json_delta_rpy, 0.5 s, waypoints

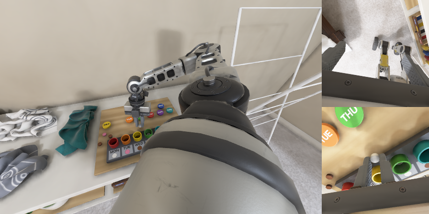R 307 -340 59, -5 17 -98, -95 -33 0, 17. L 361 269 305, 0 0 -100, 0 -100 0, 110. Base. Head -66 43. Camera 73 -76 492, 30 -67 -68, -91 -41 0

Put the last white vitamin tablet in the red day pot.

{"right": {"position": {"x": 45.3, "y": 93.6, "z": 19.5}, "rotation": {"roll": 0.1, "pitch": 0.1, "yaw": 0.1}, "grip": 0.12}, "left": {"position": {"x": 0.6, "y": -0.1, "z": -0.2}}, "base": {"forward": 0.7, "left": -0.1, "turn_left": 0.0}, "head": {"pan": 0.2, "tilt": 0.0}}
